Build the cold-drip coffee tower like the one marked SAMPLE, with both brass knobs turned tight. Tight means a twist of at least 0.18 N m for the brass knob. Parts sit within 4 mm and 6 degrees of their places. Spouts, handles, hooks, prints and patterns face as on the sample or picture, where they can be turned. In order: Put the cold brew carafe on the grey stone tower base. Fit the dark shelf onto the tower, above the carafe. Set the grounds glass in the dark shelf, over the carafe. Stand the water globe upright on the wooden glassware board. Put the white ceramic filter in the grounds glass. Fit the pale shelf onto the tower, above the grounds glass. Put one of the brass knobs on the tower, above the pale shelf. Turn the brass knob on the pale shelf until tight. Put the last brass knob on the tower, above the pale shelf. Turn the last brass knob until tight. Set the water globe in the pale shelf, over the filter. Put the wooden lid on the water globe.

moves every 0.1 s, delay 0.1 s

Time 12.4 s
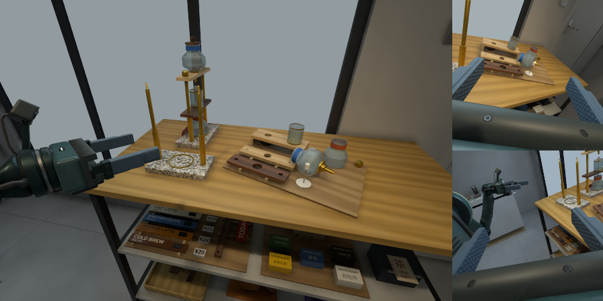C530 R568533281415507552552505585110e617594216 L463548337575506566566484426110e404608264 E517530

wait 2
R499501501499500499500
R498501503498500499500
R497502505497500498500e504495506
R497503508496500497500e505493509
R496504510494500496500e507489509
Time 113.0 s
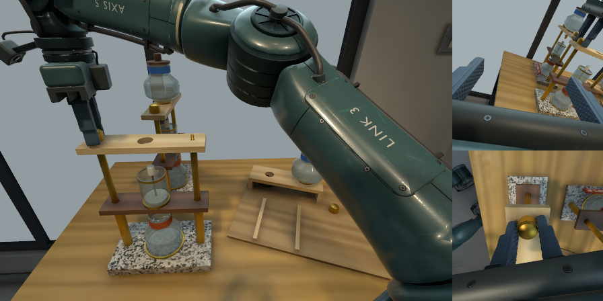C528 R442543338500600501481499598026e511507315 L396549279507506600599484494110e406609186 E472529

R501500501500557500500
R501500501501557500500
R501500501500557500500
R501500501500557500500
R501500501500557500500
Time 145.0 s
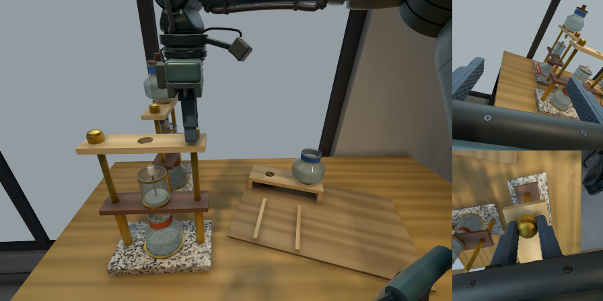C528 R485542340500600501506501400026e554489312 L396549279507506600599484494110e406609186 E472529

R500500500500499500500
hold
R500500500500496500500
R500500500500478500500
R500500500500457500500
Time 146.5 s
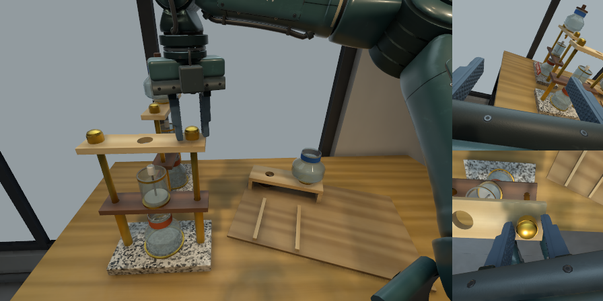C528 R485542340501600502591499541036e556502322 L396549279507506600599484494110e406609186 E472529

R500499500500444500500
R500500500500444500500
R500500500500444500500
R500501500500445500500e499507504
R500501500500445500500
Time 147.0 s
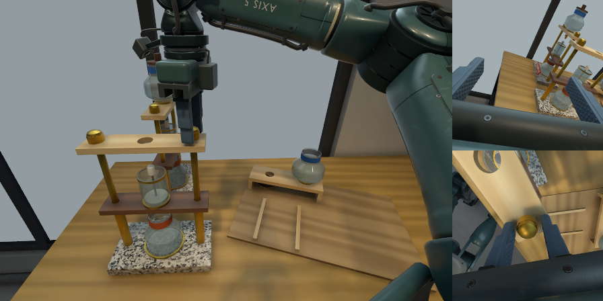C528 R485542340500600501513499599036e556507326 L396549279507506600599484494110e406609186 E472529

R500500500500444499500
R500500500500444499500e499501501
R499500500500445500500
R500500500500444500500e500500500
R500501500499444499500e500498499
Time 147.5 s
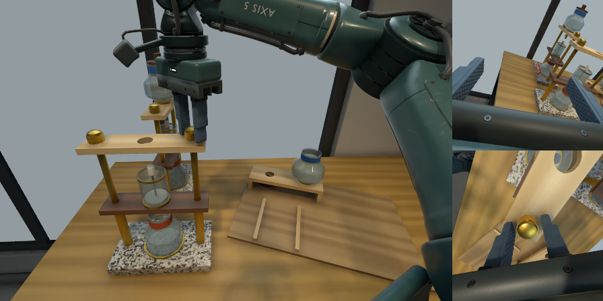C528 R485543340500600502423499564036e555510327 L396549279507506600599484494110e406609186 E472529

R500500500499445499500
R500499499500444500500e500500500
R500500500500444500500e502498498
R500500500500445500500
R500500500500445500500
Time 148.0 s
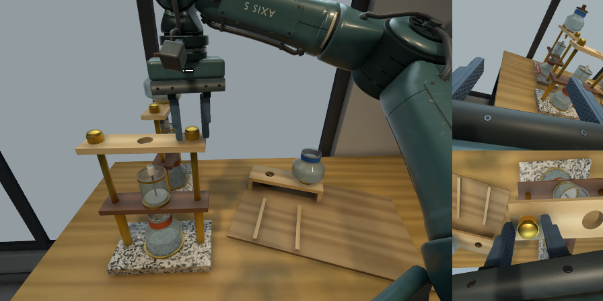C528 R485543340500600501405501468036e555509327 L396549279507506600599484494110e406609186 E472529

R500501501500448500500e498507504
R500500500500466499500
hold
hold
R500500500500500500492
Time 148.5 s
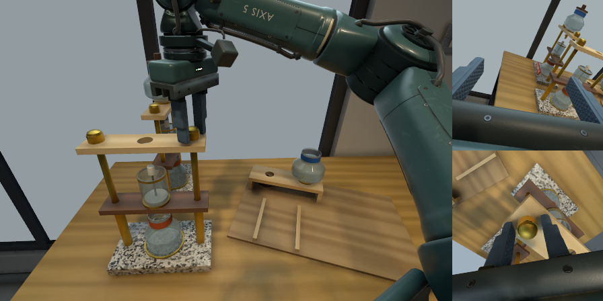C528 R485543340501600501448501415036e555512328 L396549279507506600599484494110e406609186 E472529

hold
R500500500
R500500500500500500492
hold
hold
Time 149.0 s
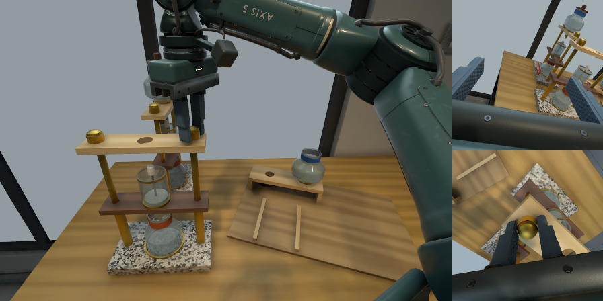C528 R485543340501600501448502415026e555512328 L396549279507506600599484494110e406609186 E472529

hold
R500500500500500500492
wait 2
R500500500500522500500
R500500500500545501500
R500500500500556501500e503491495
R500500500500556500500
R500500500500555500500
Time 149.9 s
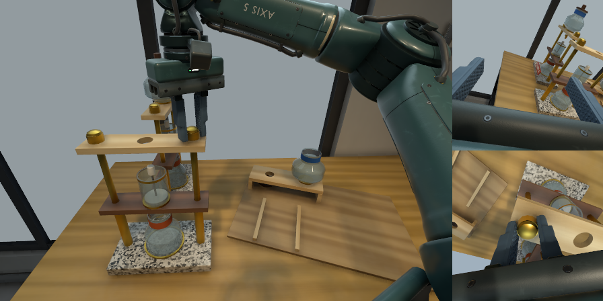C528 R485543340500600501413501451026e555510327 L396549279507506600599484494110e406609186 E472529

R500500500500555501500
R500500500500555500500e502490494
R500500500501555500500
R500500500501555500500
R500500500500555500500e502489492
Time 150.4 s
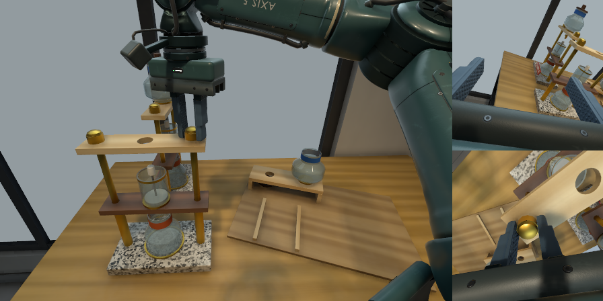C528 R485543340501600501412500547026e556505324 L396549279507506600599484494110e406609186 E472529

R500500500501555501500
R500500500501556500500
R500500500500555500500
R500500500501556500500e500488491
R500500500501556500500
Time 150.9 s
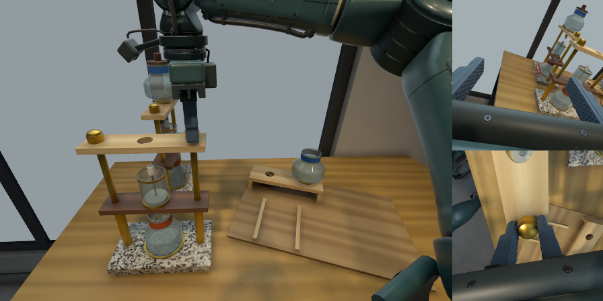C528 R485543340500600501492499600026e556500321 L396549279507506600599484494110e406609186 E472529

R500500500501556500500
R500500500501555500500e499487489
R500500500501555500500
R500500500501555500500
R500500500500556500500
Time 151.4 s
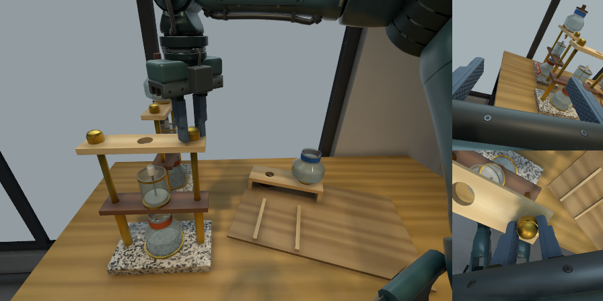C528 R485543340500600501580499560026e555494316 L396549279507506600599484494110e406609186 E472529

R500500500500555500500e498494495
R500500500501555500500e500500500
R500500500501555500500e500501500
R500500500500556500500e500500500
R500500500500556500500e500500500
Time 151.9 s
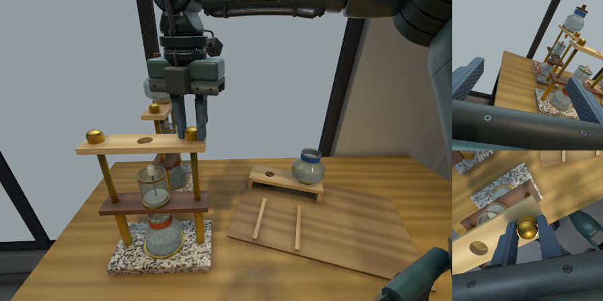C528 R485543340500600501594500465026e555491314 L396549279507506600599484494110e406609186 E472529

R500500500500556500500e500499499
R500500500500555500500
R500500500501552500500
R500500500500534500500
hold
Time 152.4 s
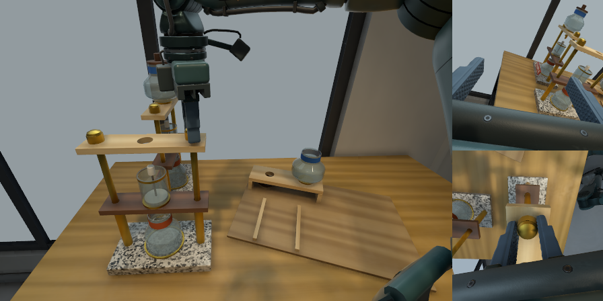C528 R485543340500600501522501402026e554489312 L396549279507506600599484494110e406609186 E472529

hold
R500500500500500500500
hold
R500500500500500500510
hold
hold
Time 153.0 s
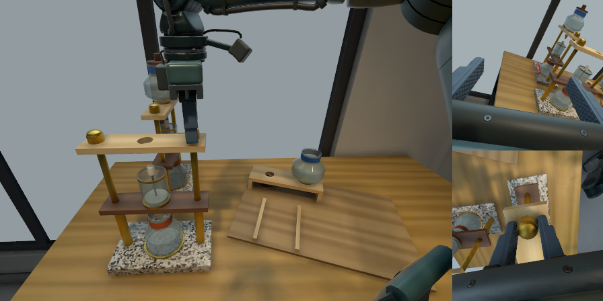C528 R485543340500600501511501401032e554489311 L396549279507506600599484494110e406609186 E472529

hold
R500500500500496500500
R500500500500478500500
R500500500500458500500
R500500500500447500500
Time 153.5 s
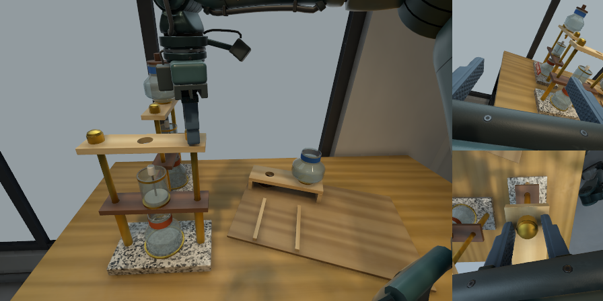C528 R485543340500600501531501405036e554490312 L396549279507506600599484494110e406609186 E472529

R500500500500444500500
R500500500500445500500e503511509
R501500500500445500500
R500500500500445500500
R500500500500445500500
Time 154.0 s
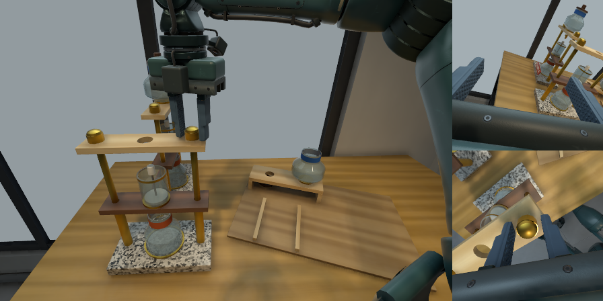C528 R485542340500600501597500475036e556496318 L396549279507506600599484494110e406609186 E472529

R500500500500444500500e500509508
R500500500500444500500
R500500500500444500500
R500501500500444499500
R500501500500445499500e499509506
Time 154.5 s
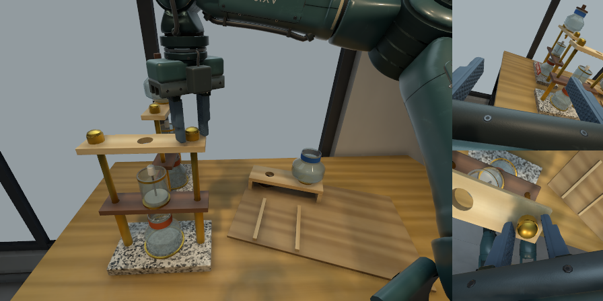C528 R485543340500600501573499568036e556502322 L396549279507506600599484494110e406609186 E472529

R500500500500445500500
R500500500499444500500
R500500500499446500500
R500500501500446500500e499507504
R500500500500445500500
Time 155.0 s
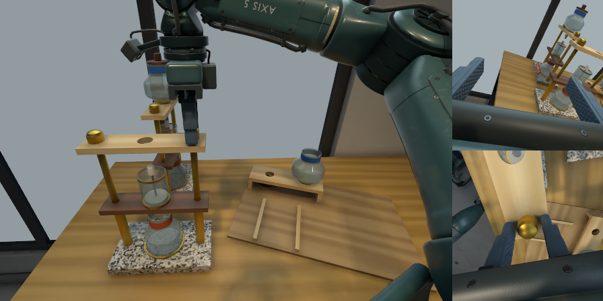C528 R485543340500600501483499598036e556507326 L396549279507506600599484494110e406609186 E472529

R500500500500444499500
R500500500500445499500e500501501
R500500500500445500500e501498499
R500500500500444500500e501500500
R500501500499445500500e501499499
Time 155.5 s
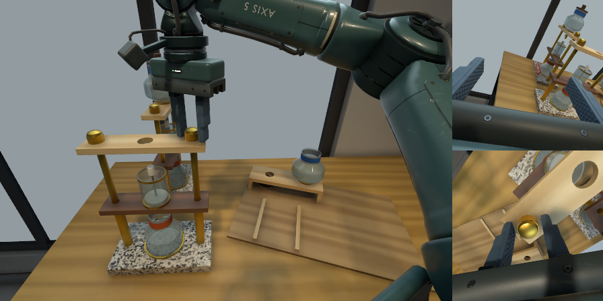C528 R485543340500600501408500538036e555509327 L396549279507506600599484494110e406609186 E472529

R500500500499444500500
R500499499500445500500e500500500
R500500500500445500500e500498499
R500500500500445499500
R500500500500448499500
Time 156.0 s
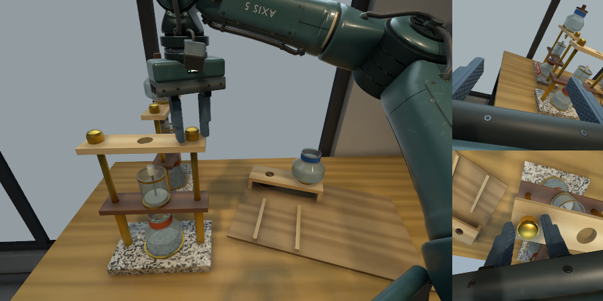C528 R485543340500600501418501443036e556509327 L396549279507506600599484494110e406609186 E472529

R500501500500467500500
R500500500500487500500
R500500500
R499500500500500500492
hold
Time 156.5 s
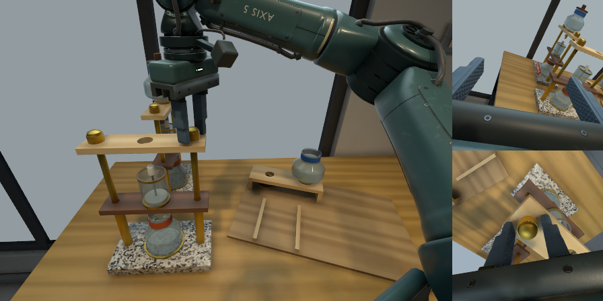C528 R485543340501600501447501415035e555512328 L396549279507506600599484494110e406609186 E472529

R500500500500501500492
R500500500500500500492
R500500500500500500500
R500500500500500500492
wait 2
R500500500500522500500e502494497
R500500500500545500500
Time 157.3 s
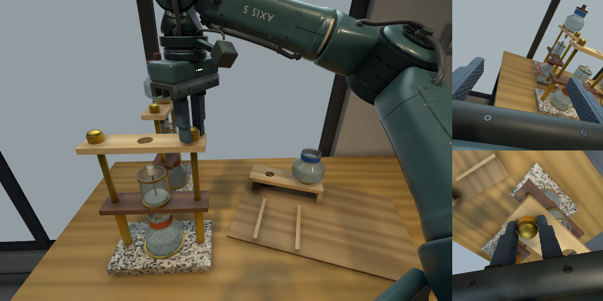C528 R485543340500600501447501415026e555512328 L396549279507506600599484494110e406609186 E472529

R500500500500555500500
R500500500500555500500e502490494
R500500500500556500500
R500500500501556500500
R500500500501555500500
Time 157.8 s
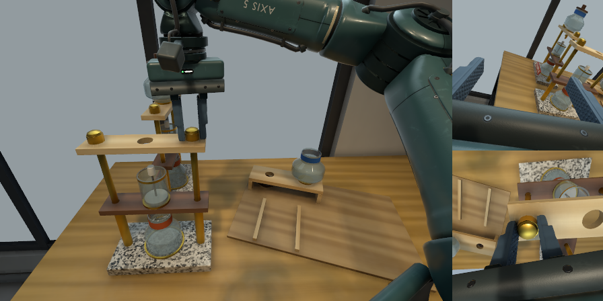C528 R485543340501600501400501490026e556507326 L396549279507506600599484494110e406609186 E472529

R500500500501555500500e502490493
R500500500500556501500
R500500500500556500500e501488492
R500500500501555500500
R500500500501555500500
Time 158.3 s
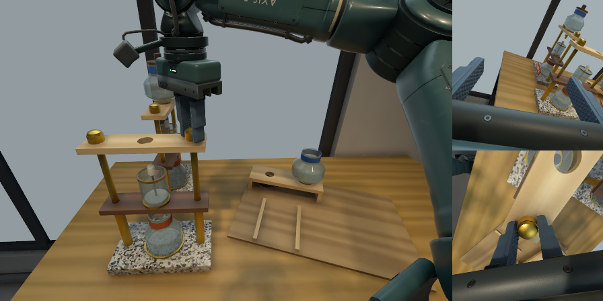C528 R485543340500600501438500579026e556502322 L396549279507506600599484494110e406609186 E472529

R500500500501555500500e500489491
R500500500500555500500
R500500500501556500500
R500500500501556500500e499487489
R500500500501555500500
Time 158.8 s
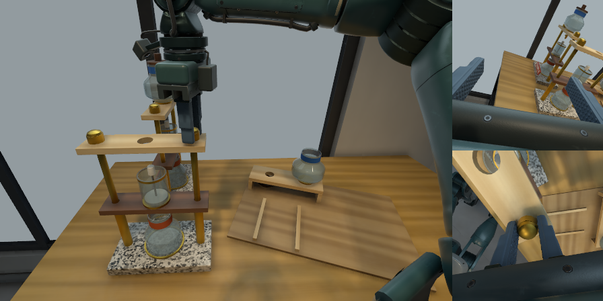C528 R485543340500600501533499594026e556496318 L396549279507506600599484494110e406609186 E472529

R500500500500556500500
R500500500500555500500
R500500500501555500500e499494494
R500500500501555500500e500500499
R500500500500555500500e500500500
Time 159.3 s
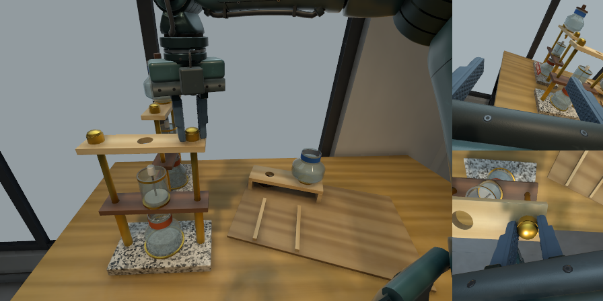C528 R485543340500600501597500523026e555491314 L396549279507506600599484494110e406609186 E472529

R500500500500555500500e500500500
R500500500500556500500e500500501
R500500500500555500500e500500500
R500500500500555500500e501501500
R500500500500555500500
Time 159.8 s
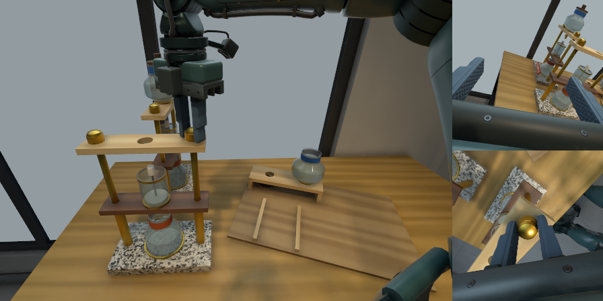C528 R485543340500600501572500430026e555491314 L396549279507506600599484494110e406609186 E472529

R500500500501552500500
R500500500501534500500
hold
R500500500500502500500
hold
